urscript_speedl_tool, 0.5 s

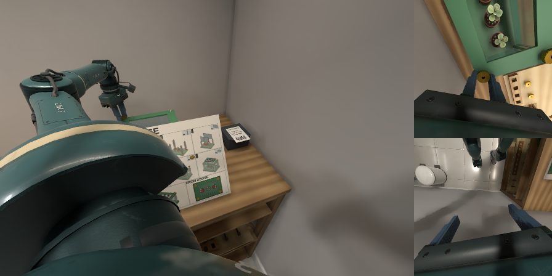R 315 158 -4, 0 100 0, -61 0 80, 110. L -391 372 626, 0 100 0, -21 0 -98, 26. Base. Head 53 38. Camera 541, 0 62 78, 100 0 0

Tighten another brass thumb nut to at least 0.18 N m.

speedl(in_tool([0.000, 0.000, 0.000, 0.00, 0.00, 0.00]), a=5) # right
rq_move(0) # right
speedl(in_tool([0.000, 0.000, 0.000, 0.00, -0.01, 1.54]), a=5) # left
rq_move(255) # left
set_base([0.000, 0.000, 0.000])
set_head([0.00, 0.00])
